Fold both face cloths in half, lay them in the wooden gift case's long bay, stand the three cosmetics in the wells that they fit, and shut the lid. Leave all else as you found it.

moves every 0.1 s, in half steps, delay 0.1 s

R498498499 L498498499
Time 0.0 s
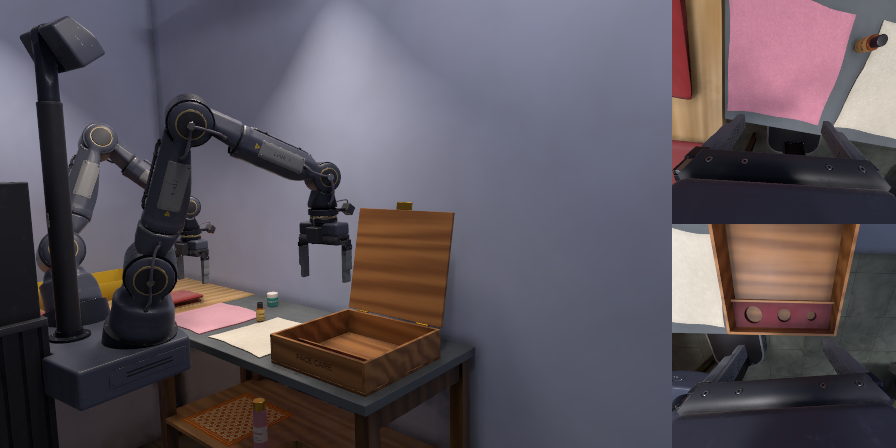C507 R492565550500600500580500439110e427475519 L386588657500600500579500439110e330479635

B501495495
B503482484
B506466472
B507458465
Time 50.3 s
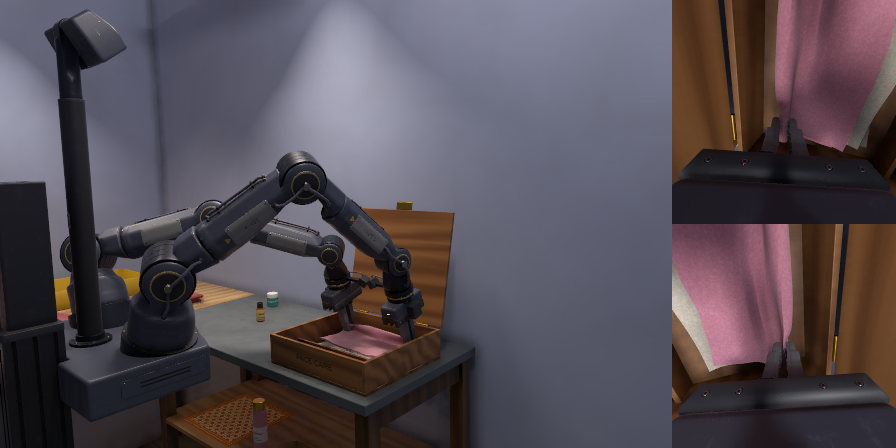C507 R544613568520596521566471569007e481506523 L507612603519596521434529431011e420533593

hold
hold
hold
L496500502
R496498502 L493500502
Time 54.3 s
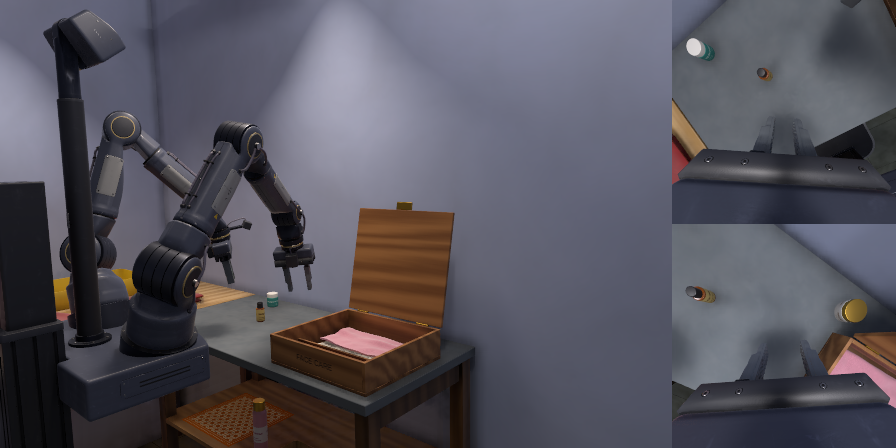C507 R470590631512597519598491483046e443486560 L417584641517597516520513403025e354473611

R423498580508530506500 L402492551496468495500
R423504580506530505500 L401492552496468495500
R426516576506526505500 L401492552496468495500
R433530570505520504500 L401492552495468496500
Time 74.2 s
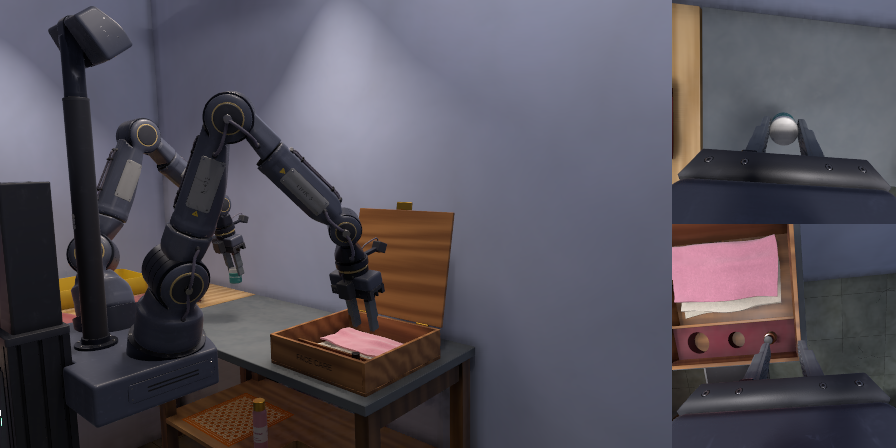C507 R516588528518597519573500431038e453476503 L421585666518597518572499431037e369477611

B499436501
B499433501
B500434501
B500438500
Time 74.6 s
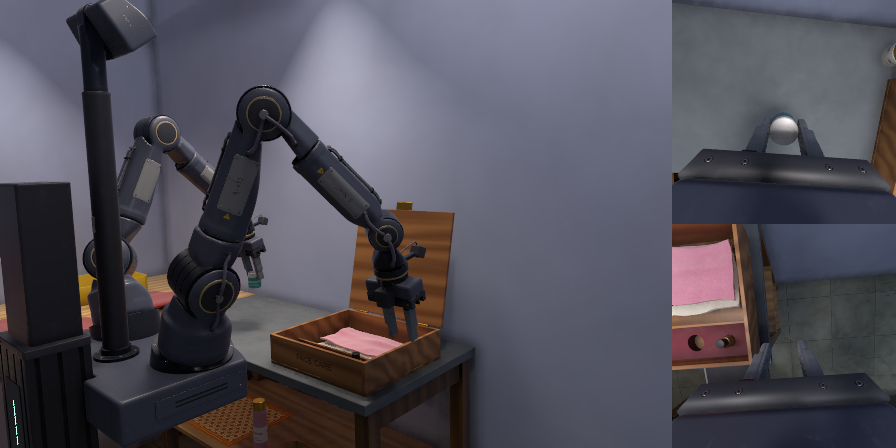C507 R535588510517597519573500431038e472476484 L439585647518597519573500431037e388477593

B500442500
L498498499 B500452500
R496496502500500497500 B500462501
B500473501
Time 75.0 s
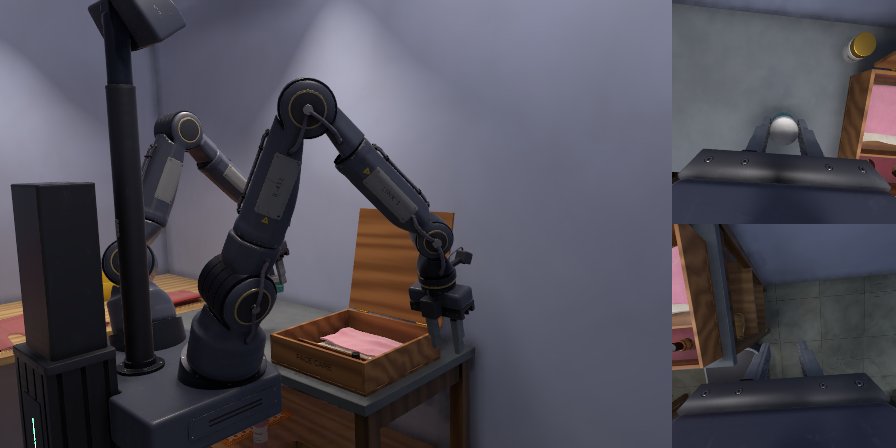C507 R553589493517597519573501431038e489476468 L457585630517597519573500431037e406477576

B500485500
hold
hold
hold
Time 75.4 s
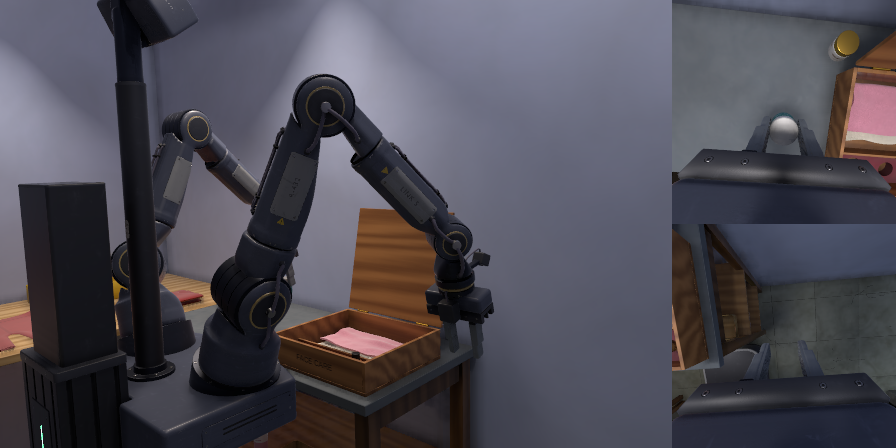C507 R558588488518596519573500432038e494476463 L462585625517597519573500431037e411477571

hold
hold
hold
hold
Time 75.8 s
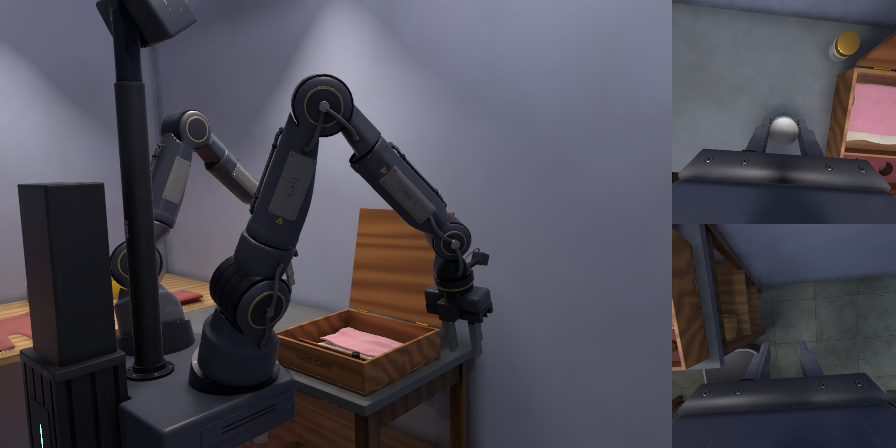C507 R558588488518596519573500432038e494476463 L462585626518597519573500431037e411477571

L501498488
L508498473
L520498452
L528498431
L535498413500502500500
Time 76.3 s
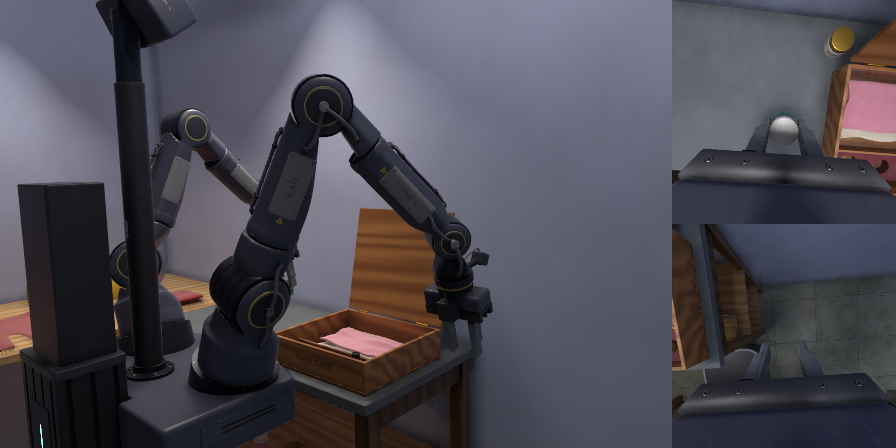C507 R558588488518596519573500432038e494476463 L464585620518597519573500431037e412476568

L539498404
L540498399
L539498401
L539498401498502499500
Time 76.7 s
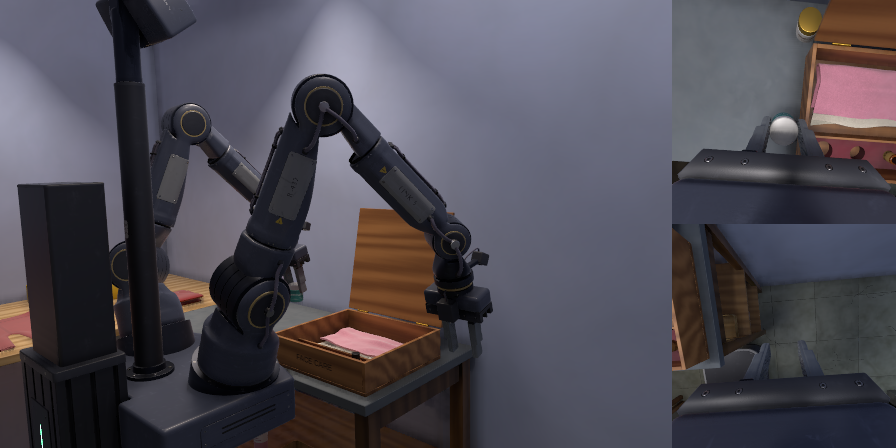C507 R558588488518596519573500432038e494476463 L473584601518597519572500431037e415474557

L541498398
L540498402500502500500
L540498402
L540498399
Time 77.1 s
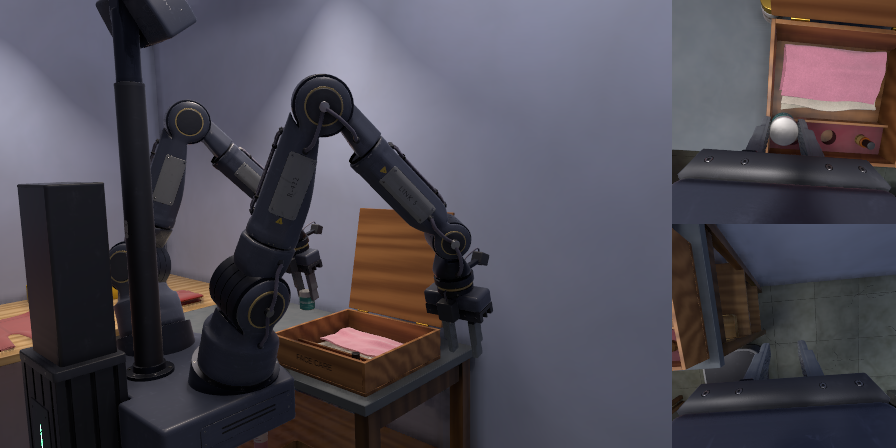C507 R558588488518596519573500432038e494476463 L482584580518597519571500430037e419474545

L539498401498502499500
L537498410
L530498422e515512448
L523498442
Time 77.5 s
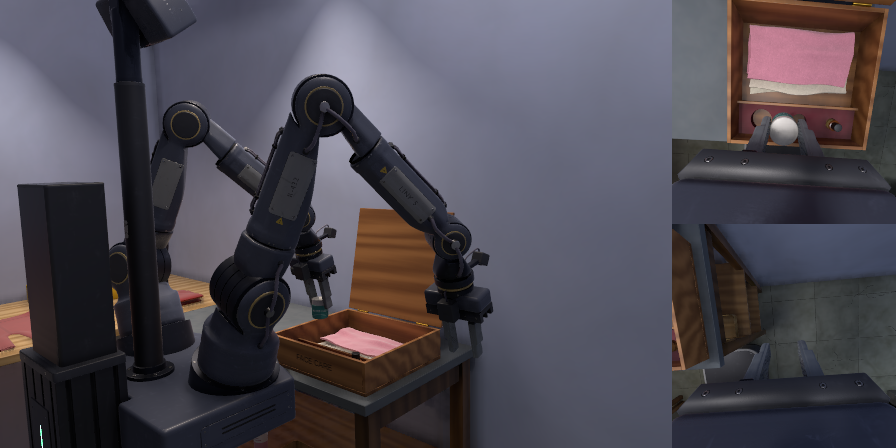C507 R558588488518596519573500432038e494476463 L490584560518597518571500430037e422476533

L513498464
L504498485
L501498496
hold
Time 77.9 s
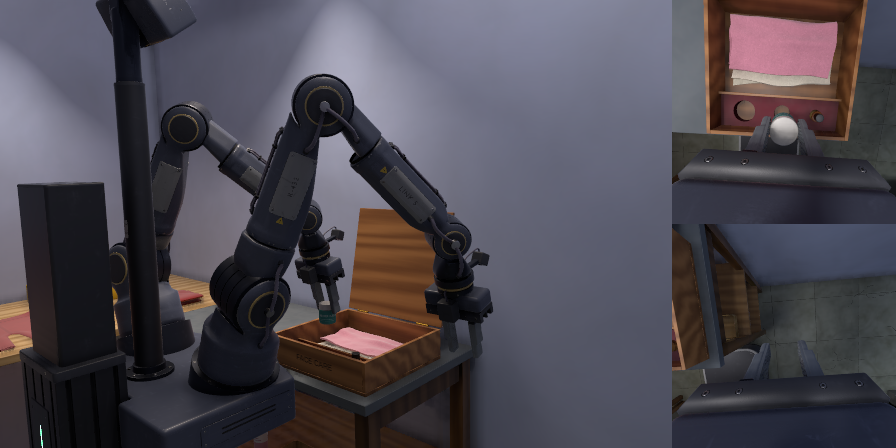C507 R558588488518596519573500432038e495476463 L494584551518597518571500429037e424477527

L497498500
hold
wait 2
L497508500
L497522500
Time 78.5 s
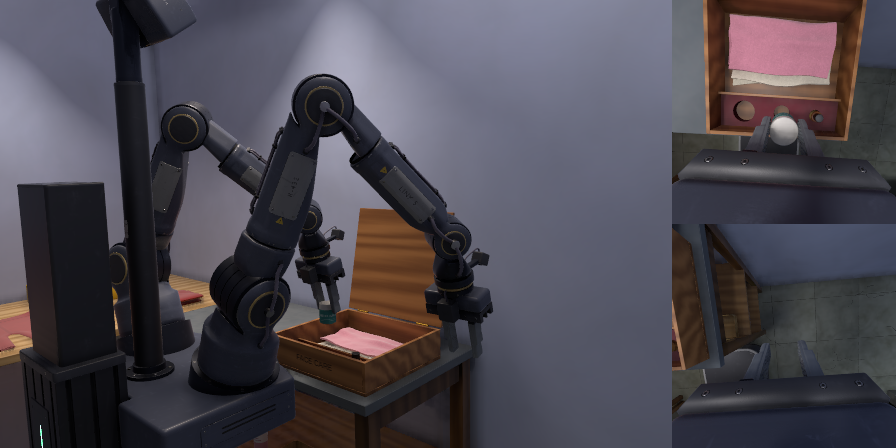C507 R558588488518596519573500432038e495476463 L494584551518597518571500429037e424477527

L496542502
L498558503
L495572504
L496574502
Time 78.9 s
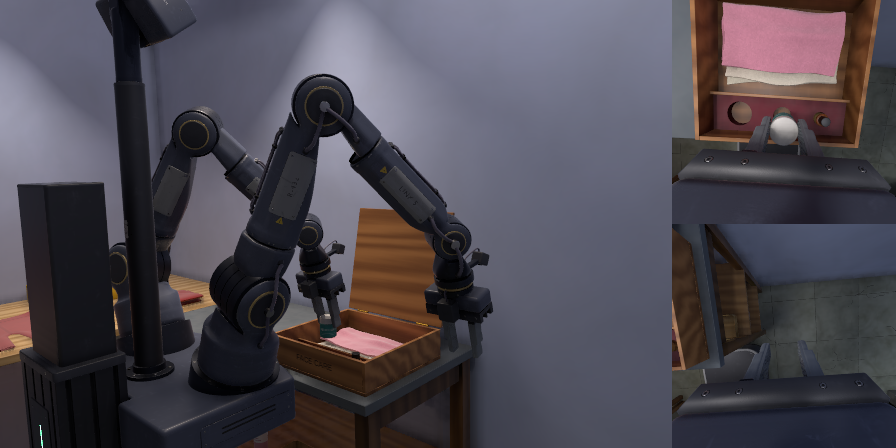C507 R558588488518596519573500432038e495476463 L494594551518597518571500429037e429480527

L496562502
L496546502
L497532500
L498520499
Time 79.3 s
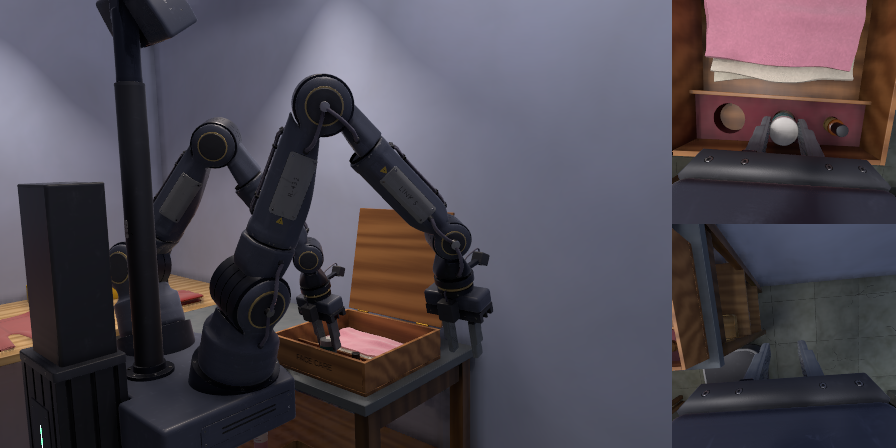C507 R558588488518596519573500432038e495476463 L494607552518597518571500429037e438486527

L498510499
hold
hold
hold
L497510500
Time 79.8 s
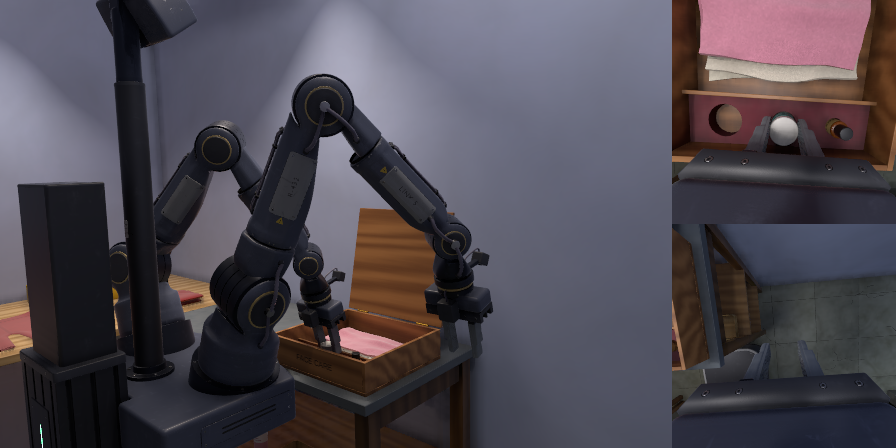C507 R558588488518596519573500432038e495476463 L494609552519597518571500429037e440488526

L497520500
L497520500
L497512500
L497506500
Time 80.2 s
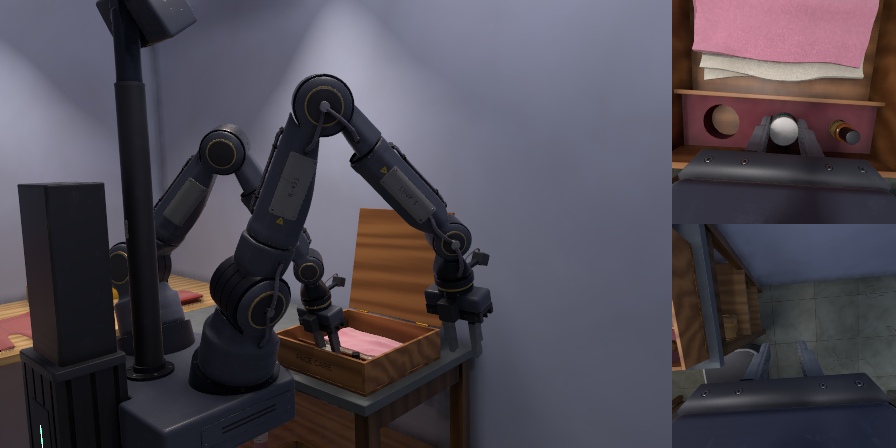C507 R558588488518596519573500432038e494476463 L494613552518597518571500429037e443490527

L497502500500502500514
hold
hold
hold
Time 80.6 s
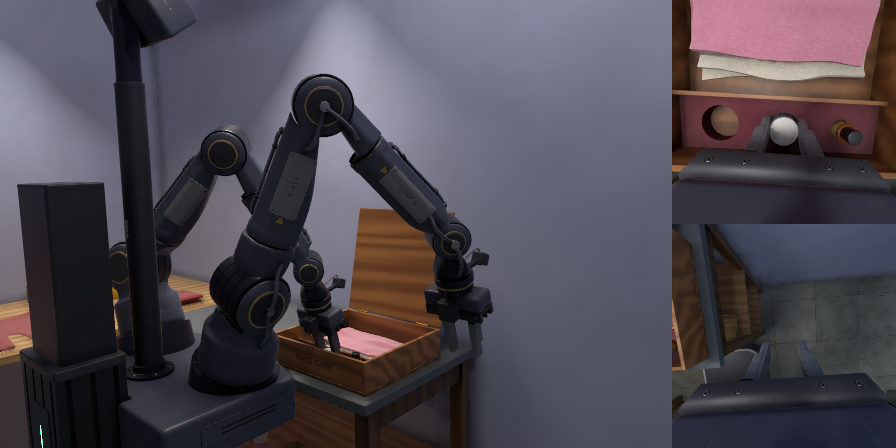C507 R558588488518596519573500432038e495476463 L494613552518597518570500429039e443490527

hold
L498498499
R497496500 L498496499
R494492508500496497500 L498486499
R490484520498490496500 L497470500
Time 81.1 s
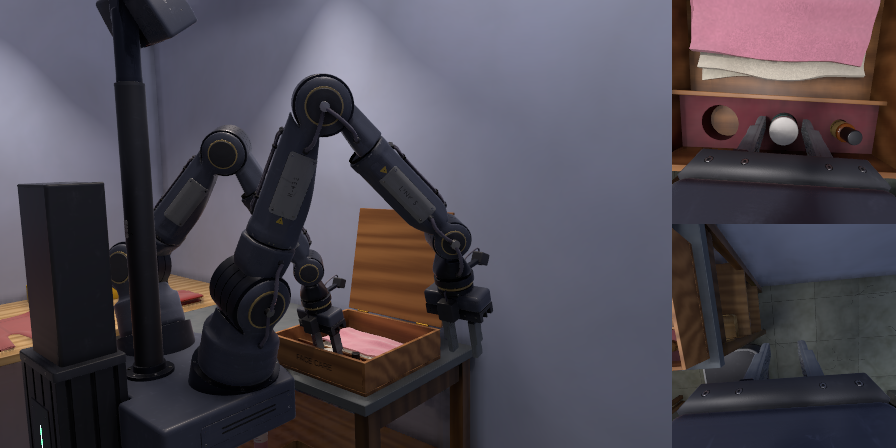C507 R558588488518596519573500432038e494476463 L494613552518597518570500429051e443490527

R484470541496482492500 L497444500
R479456557496476489500 L498422503
R473448570494470488500 L493406509
R471444576494468485500 L483406522
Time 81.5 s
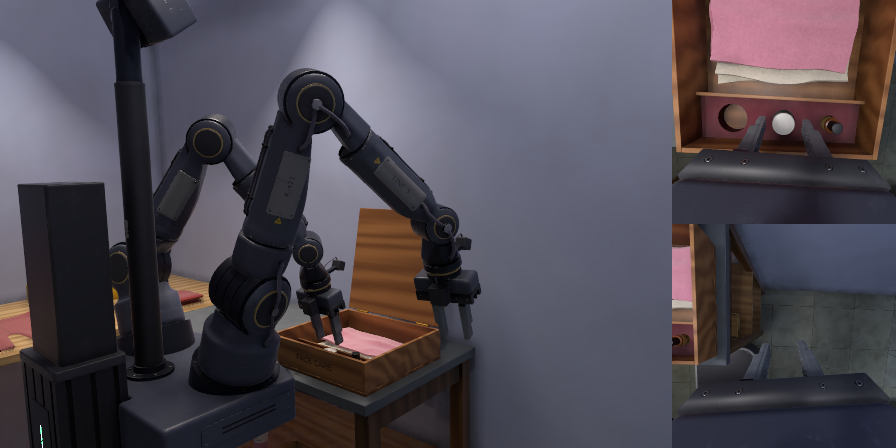C507 R555581498521596519582493443038e490474461 L494600552519597518570500429051e436484527

R470442581494466485500 L466432550
R469442580494466485500 L448466576
R470442581494466485500 L440488590
R472444579494466485500 L439496592
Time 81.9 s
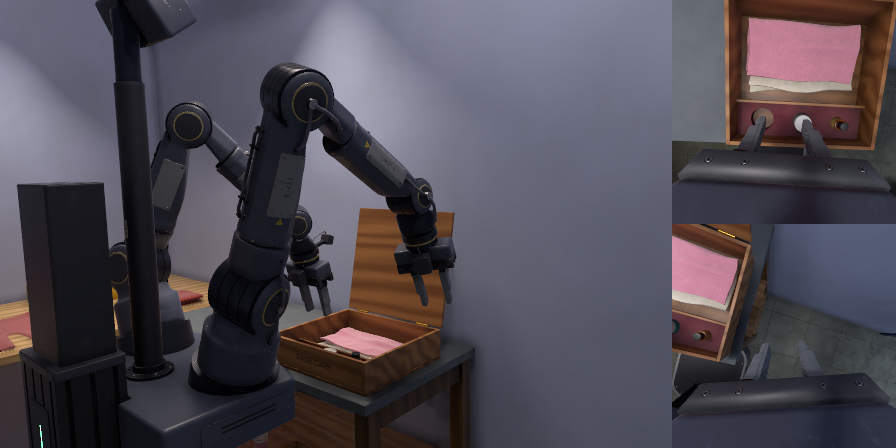C507 R549569515527594521592481466038e485473457 L486588564519597518570500429051e424476535

R470444578494466485500 L439498592
R469442580494466485500 L438496593
R469440582494466485500 L438496593
R470444581493466487500 L440498590
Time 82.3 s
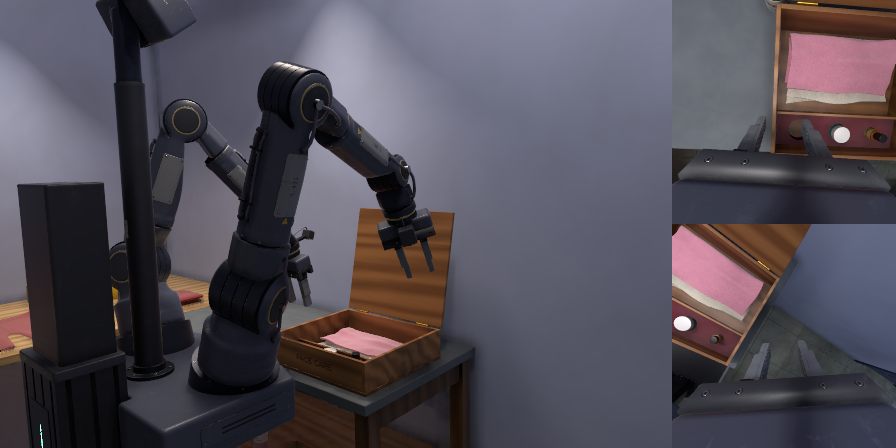C507 R543557532532592523595470490038e485473458 L474587584519597518570499429051e416473548

R469442582494466485500 L451498599
R469442580495466486500 L470496601503500500505
R470444578495466486500 L498496600
R472442579494466485500 L527498599502500501510
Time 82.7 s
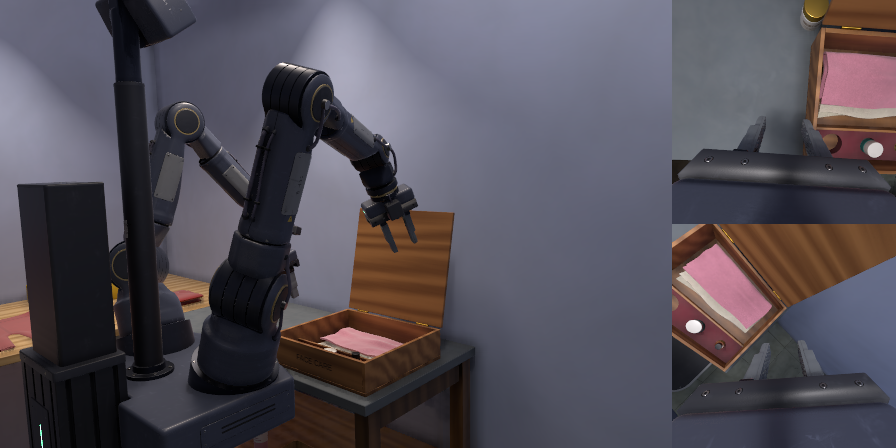C507 R537545549535590527590460516038e486472463 L465587605519596518570500429051e410473561

R472442579494466485500 L553500592
R470444581494466485500 L566498581500500500503
R472444582494466485500 L569498571
R478446584494466485500 L560498559
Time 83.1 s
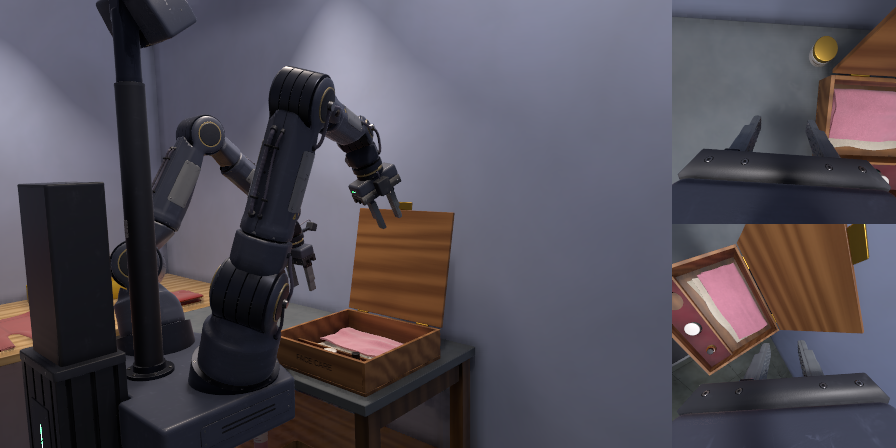C507 R532534566537587532579453539038e487472472 L477587624518597518570500429064e419480572

R493448591495470486500 L546498546
R509460590496476489500 L528498526
R527470589496480492500 L513498510
R542482580499486494500 L502498501
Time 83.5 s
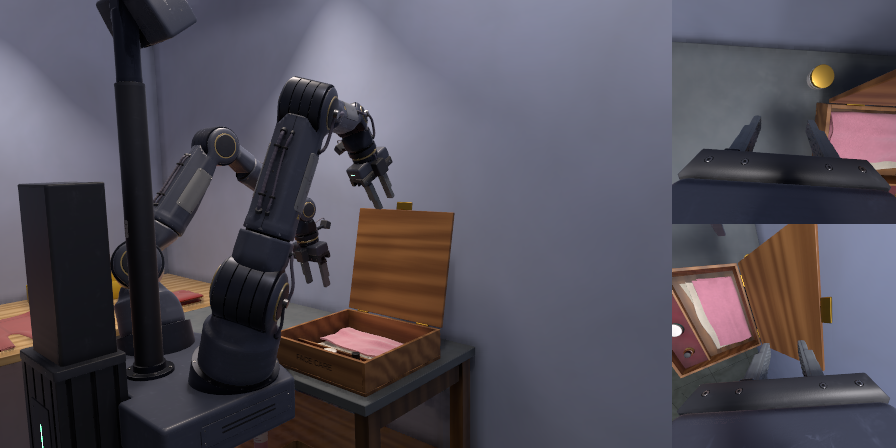C507 R531524586537586536564448556038e488474487 L486587633518597518570500429064e427487577

R552490570 L498498499
R553496562501496498500
R541500545501498498500
R528500526
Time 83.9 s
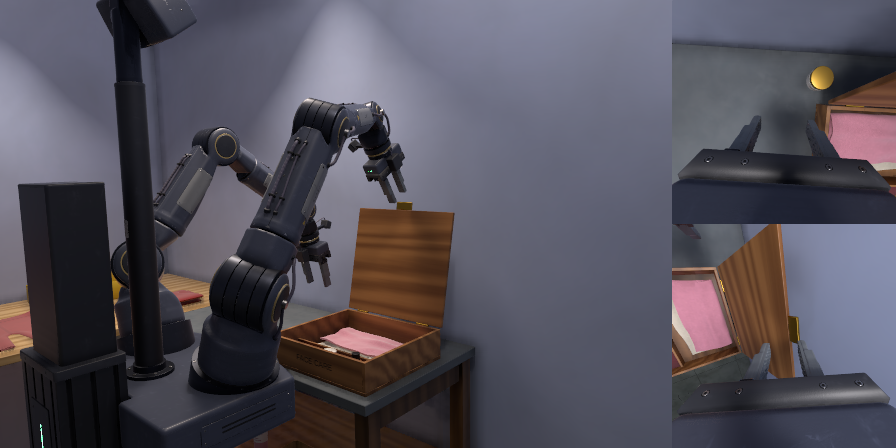C507 R542523600537585537561448560038e493481504 L486587633518597518570500429064e427487577

R511498511 Le506502495
R503498502
hold
hold
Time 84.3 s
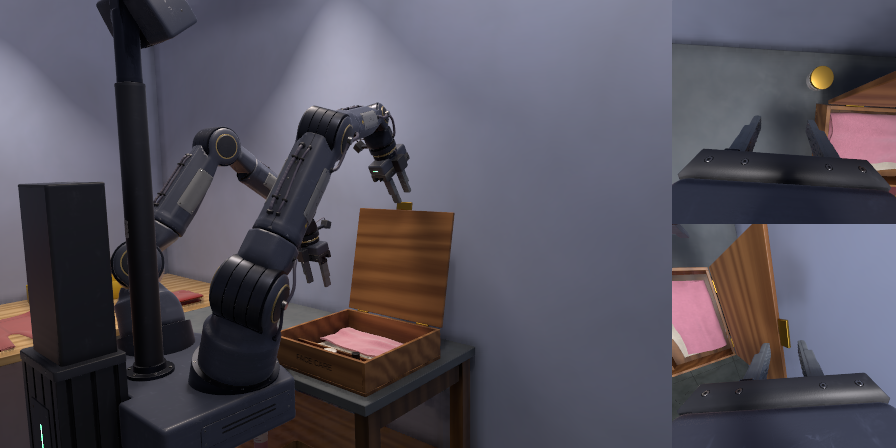C507 R545523603537585537560447560038e495484509 L486587633518597518570500429064e427487576

hold
R503510502
R509522507
R513538510
R506542505501498498493
R483530482
